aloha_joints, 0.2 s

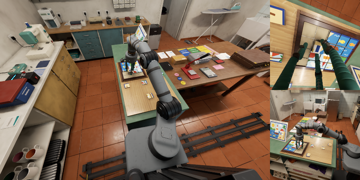R joints 24 -38 53 44 -24 91 13, 704 79 56, 10 8 -99, 44 89 11, 57. Torso joints 699. Base. Head -10 52. Camera 14 156 646, 60 -11 -79, -18 -98 0
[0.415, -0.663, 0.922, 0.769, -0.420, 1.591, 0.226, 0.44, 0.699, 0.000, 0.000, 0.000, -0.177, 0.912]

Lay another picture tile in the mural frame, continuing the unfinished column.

[0.427, -0.678, 0.923, 0.779, -0.414, 1.576, 0.233, 0.40, 0.699, 0.000, 0.000, 0.000, -0.178, 0.912]
